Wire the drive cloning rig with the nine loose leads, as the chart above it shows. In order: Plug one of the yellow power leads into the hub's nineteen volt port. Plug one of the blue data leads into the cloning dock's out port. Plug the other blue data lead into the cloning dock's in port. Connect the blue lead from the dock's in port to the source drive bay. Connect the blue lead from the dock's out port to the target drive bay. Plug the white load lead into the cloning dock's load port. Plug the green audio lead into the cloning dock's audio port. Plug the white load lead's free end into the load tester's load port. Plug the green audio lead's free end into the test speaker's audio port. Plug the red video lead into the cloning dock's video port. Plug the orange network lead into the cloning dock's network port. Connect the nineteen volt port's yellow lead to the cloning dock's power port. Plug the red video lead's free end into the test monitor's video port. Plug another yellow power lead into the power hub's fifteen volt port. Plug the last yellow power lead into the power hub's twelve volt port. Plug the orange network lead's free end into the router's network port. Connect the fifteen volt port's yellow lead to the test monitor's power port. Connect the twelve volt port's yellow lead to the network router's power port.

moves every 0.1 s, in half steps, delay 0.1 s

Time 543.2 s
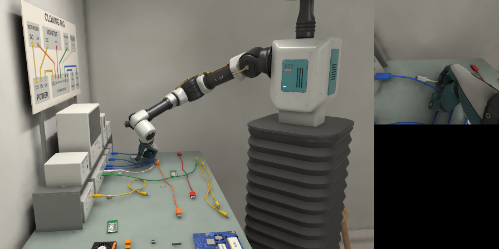C512 R446615592461591517539500592017t517525606i517570607m506543574r490540565l479539559e510530598

R486490522501488503500t501500500i501495500
R489490519501490503500t501500500
R493492512t500502500
Rt500500499
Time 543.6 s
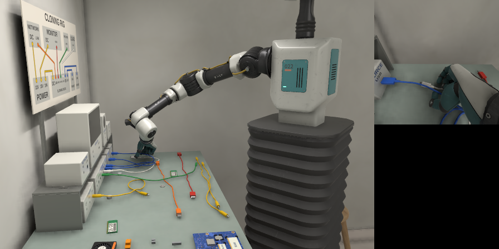C512 R443613596458590514531500595010t518528606i518564608m506543574r490540566l479539560e508524599

Rt500503499i500496499m500500498r500500498l500500498
R503496499t500499500i500499500m500500499r500500499l500500499
Rt500502500i500497499m500500499r500500499
Rt500501501i500502501m500500501r500500501l500500501
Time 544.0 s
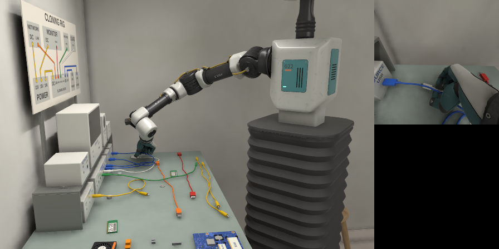C512 R442613597458590513530500595007t517530606i518561607m506543573r490540565l479539559e508523599

hold
hold
R504496491501504498500t500494500i499506500
R508498482499508497500t499487501i498513500
R509500473499510497500i498511499
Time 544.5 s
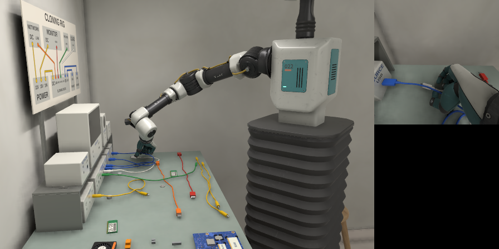C512 R442613596459590514531500595012t517528607i518566608m506543574r490540566l478539559e508524599

R509500473500510500500t499493500
R509498473500510500500
R508498475499510497500
R508492477499510497500
